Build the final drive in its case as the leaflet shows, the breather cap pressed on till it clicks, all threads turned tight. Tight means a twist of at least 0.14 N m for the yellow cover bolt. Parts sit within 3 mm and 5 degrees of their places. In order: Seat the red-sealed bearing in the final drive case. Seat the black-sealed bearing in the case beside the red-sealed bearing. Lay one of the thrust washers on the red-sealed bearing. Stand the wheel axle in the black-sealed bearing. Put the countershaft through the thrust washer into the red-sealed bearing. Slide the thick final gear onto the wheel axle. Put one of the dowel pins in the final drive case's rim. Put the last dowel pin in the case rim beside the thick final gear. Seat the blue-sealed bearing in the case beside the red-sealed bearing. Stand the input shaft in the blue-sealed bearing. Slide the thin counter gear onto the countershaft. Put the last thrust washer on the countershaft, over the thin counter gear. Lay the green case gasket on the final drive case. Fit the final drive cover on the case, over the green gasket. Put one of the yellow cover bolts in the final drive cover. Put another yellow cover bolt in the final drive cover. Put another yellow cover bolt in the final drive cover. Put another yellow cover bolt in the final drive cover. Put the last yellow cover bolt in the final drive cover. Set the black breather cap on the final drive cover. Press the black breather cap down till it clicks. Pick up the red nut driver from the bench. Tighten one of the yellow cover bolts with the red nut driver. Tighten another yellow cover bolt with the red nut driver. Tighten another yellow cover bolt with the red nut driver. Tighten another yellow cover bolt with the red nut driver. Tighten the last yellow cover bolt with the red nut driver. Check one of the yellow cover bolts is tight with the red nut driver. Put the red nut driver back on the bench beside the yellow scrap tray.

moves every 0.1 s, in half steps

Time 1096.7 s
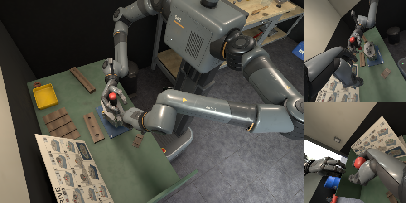C555 R485667356575500434436525427028t517524624i525569625m506569625r485569621e472648493 L503663331500600500579501438058t516491624i527416625m506416625r487460567e607596307

R501500514502438500500
R501498516504436500500t500503500i500498500m500499500r500499500
R503500518508430501500t500506500i499494500m500495500r500495500
R501502518510426501500t500506500
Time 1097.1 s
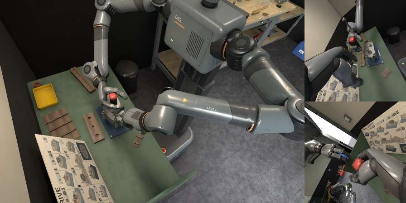C555 R486667361597500476477528407024t517527624i525567625m506568625r486568621e456626476 L503663331500600500579501438058t516491624i527416625m506416625r487460567e607596307

R501502516510432501500t500506500i499494500m500495500r500495500
R501500512512442503500t500506500i499494500m500495500r500495500
R503500508512462503500t500505500i499494500m500495500r500495500
R504500504510482503500t500506500i499494500m500495500r500495500
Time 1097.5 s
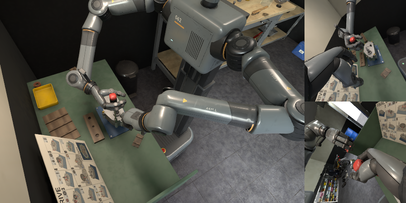C555 R486667365599500516515535407010t517534624i525559625m506561625r486561621e454621458 L503663330500600501579501438058t516491624i527416625m506416625r487460567e607596307

Rt500502500i499494500m500495500r500501500
Rt500500499i499494500m500495500r500501500
R500502502502500500500m500495500
Ri500497499m500495500
